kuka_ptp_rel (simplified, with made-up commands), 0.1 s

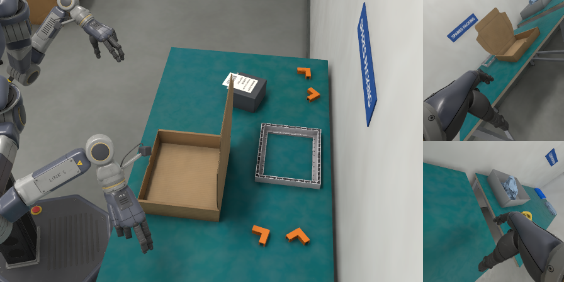R joints 91 82 -78 109 48 -99 79, 380 -505 212, 0 0 -100, 34 -94 0, 96, tips 15 -12 123, 23 106 124, 6 106 125, -10 40 66, -21 39 59. L joints 102 27 -58 116 82 -100 -51, 351 299 157, 22 -22 -95, -67 67 -31, 96, tips 15 12 123, 23 -106 124, 6 -106 125, -10 -40 66, -22 -39 60. Torso joints 553. Base. Camera 428 -1231 1295, 13 67 -73, 98 -20 0

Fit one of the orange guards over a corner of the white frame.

R: PTP_REL {A1 0.02, A2 0.04, A3 0.06, A4 0.18, A5 0.03, A6 -0.13, A7 0.10}
L: PTP_REL {A1 0.10, A2 0.00, A3 0.05, A4 -0.08, A5 0.10, A6 -0.07, A7 -0.12}
SET_base({forward 10.7, left -28.9, turn_left 2.62})
